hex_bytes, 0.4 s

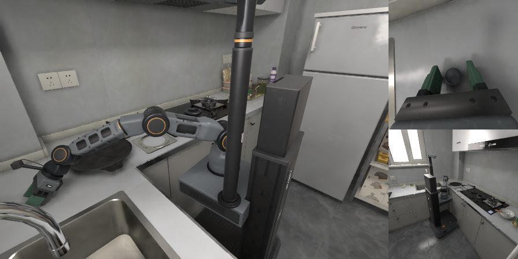R -577 496 481, -59 66 -47, -62 1 79, 52. Base. Camera 512, -1 44 90, 100 1 0

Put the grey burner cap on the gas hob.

8057FE802800800800F2D800800800
